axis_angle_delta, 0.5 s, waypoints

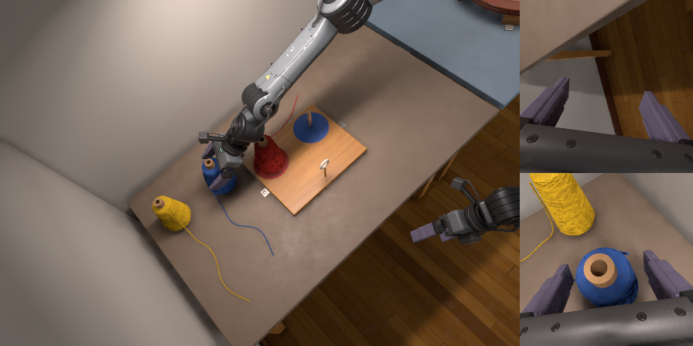R 746 -436 98, 67 -22 -71, -31 -95 0, 94. L 393 67 56, 52 -28 -80, -73 35 -59, 94. Base. Camera 734 125 1056, -9 -43 -90, -81 56 -19

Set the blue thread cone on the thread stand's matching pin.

right position: 0.4 -0.2 -0.4; rotation: -0.49 -0.68 -0.55 0.2
left position: 0.0 0.0 0.0; rotation: -0.74 0.57 -0.36 0.1
base: 0.0 0.0 0.0
